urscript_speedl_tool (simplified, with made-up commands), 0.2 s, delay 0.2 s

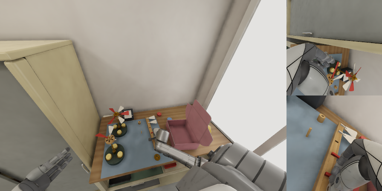R 105 786 490, 0 100 0, -10 0 99, 0, tips 18 42 122, 19 58 124, 7 47 78, -11 43 70. L -321 414 194, 41 1 91, 50 -84 -22, 104, tips 9 10 133, 25 -112 135, 6 -113 135, -11 -113 131. Base. Camera 1626, 0 56 83, 100 0 0

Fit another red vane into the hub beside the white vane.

right: speedl(in_tool([0.001, 0.000, -0.035, 0.00, 0.00, 0.00]), a=5)
right: rq_move(255)
right: set_thumb([0.000, 0.011, -0.006])
right: set_index([0.001, -0.005, -0.005])
right: set_middle([0.000, 0.001, -0.013])
right: set_ring([0.000, 0.000, -0.006])
left: speedl(in_tool([0.000, 0.000, 0.000, 0.00, 0.00, 0.00]), a=5)
left: rq_move(0)
left: set_thumb([0.000, 0.000, 0.000])
left: set_index([0.000, 0.000, 0.000])
left: set_middle([0.000, 0.000, 0.000])
left: set_ring([0.000, 0.000, 0.000])
set_base([0.000, 0.000, 0.00])
